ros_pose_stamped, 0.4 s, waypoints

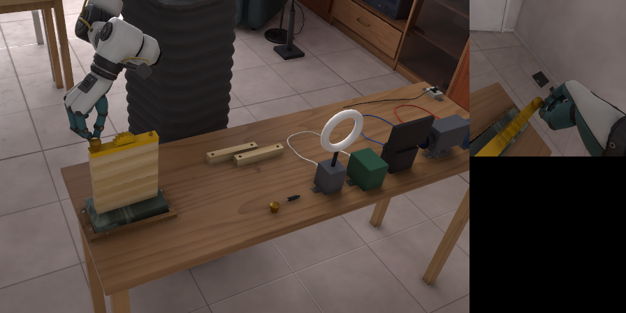R 446 -587 270, 0 -1 -100, 11 -99 1, 0, tips 23 41 122, 22 53 125, 6 48 124, -10 40 63, -21 39 57. Base. Camera 1297 -975 968, -55 54 -63, 65 75 8
pose: {position: {x: 0.4464, y: -0.5871, z: 0.2697}, orientation: {x: 0.999, y: 0.055, z: 0.001, w: 0.003}}
gripper: {position: 0.0000}
thumb: {thumb_x: 0.0227, thumb_y: 0.0411, thumb_z: 0.1221}
index: {index_x: 0.0220, index_y: 0.0534, index_z: 0.1248}
middle: {middle_x: 0.0056, middle_y: 0.0481, middle_z: 0.1239}
ring: {ring_x: -0.0099, ring_y: 0.0402, ring_z: 0.0633}
little: {little_x: -0.0213, little_y: 0.0387, little_z: 0.0573}
base: {forward: 0.0000, left: 0.0000, turn_left: 0.000}

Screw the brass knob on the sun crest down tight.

pose: {position: {x: 0.4477, y: -0.5873, z: 0.2682}, orientation: {x: 0.998, y: 0.055, z: -0.001, w: 0.001}}
thumb: {thumb_x: 0.0158, thumb_y: 0.0436, thumb_z: 0.1221}
index: {index_x: 0.0233, index_y: 0.0525, index_z: 0.1242}
middle: {middle_x: 0.0059, middle_y: 0.0483, middle_z: 0.1235}
ring: {ring_x: -0.0100, ring_y: 0.0401, ring_z: 0.0658}
little: {little_x: -0.0210, little_y: 0.0386, little_z: 0.0596}
base: {forward: 0.0000, left: -0.0001, turn_left: 0.000}
